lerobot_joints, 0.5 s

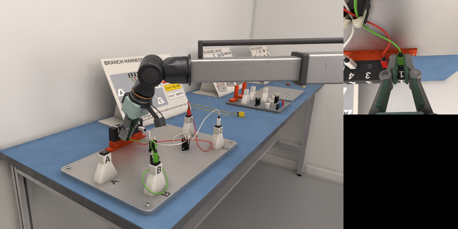R joints -33 87 252 259 -15 -66 37, 963 531 71, 44 0 -90, 0 100 0, 10. Torso joints 679. Base. Camera 391 1113 383, 54 -79 -29, -82 -57 2
{"j1.pos": -33.1, "j2.pos": 87.4, "j3.pos": 252.4, "j4.pos": 258.8, "j5.pos": -15.4, "j6.pos": -65.7, "j7.pos": 36.8, "grip.pos": 10, "t1.pos": 678.8, "forward.pos": 0.0, "left.pos": 0.0, "turn_left.pos": 0.0}

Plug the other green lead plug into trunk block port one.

{"j1.pos": -32.4, "j2.pos": 87.4, "j3.pos": 261.2, "j4.pos": 267.6, "j5.pos": -15.0, "j6.pos": -65.5, "j7.pos": 36.2, "grip.pos": 0, "t1.pos": 678.8, "forward.pos": -0.1, "left.pos": 0.0, "turn_left.pos": 0.0}
